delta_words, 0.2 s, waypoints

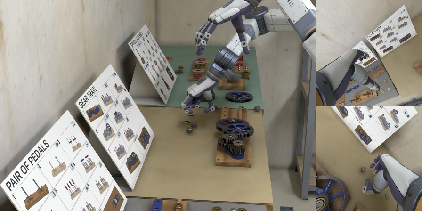R 131 659 1773, 0 100 0, -99 0 -16, 27, tips 16 18 106, 17 75 108, 6 44 74, -10 40 66, -21 39 60. L 160 310 1304, 0 100 0, 99 0 -14, 96, tips 15 12 123, 21 -106 124, 4 -106 125, -13 -107 122, -28 -104 102. Base. Camera 727, -1 33 94, 100 2 0

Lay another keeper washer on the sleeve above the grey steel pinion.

R left 22 down 8 away 55 tipaway 0 open 1t500500500i500500500m500500500r500500500l500500500 L right 0 B500500500
